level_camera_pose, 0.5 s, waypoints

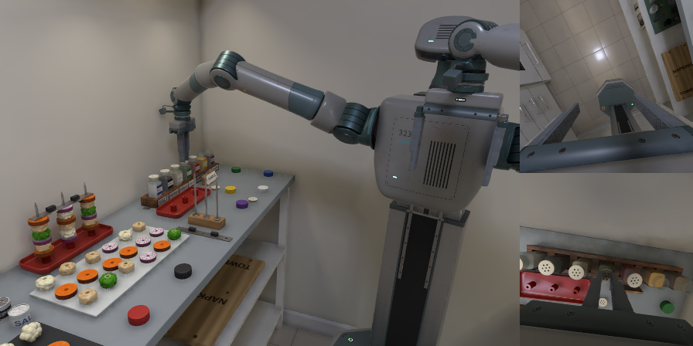R -309 442 1456, -1 100 1, 35 -1 94, 20. L 399 234 716, 0 100 0, -80 0 60, 128. Base. Camera 563, 1 32 95, 100 -2 0
R423610614499600501535499594020 L600559429500600500420500560128 B500500500

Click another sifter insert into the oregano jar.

R435610610500600500535500594049 L599558429500600500420500560128
